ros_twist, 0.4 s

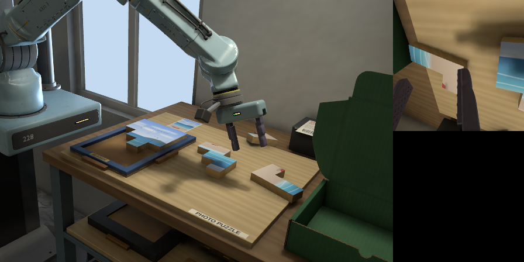R 721 125 108, 41 -7 -91, -91 -13 -40, 54. Base. Camera 1070 -578 456, -51 77 -38, 82 57 8

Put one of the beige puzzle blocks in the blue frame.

twist: {linear: {x: 0.106, y: 0.019, z: -0.012}, angular: {x: -0.68, y: 0.13, z: 1.28}}
gripper: {position: 0.054}
cmd_vel: {linear: {x: 0.000, y: 0.000}, angular: {z: 0.000}}
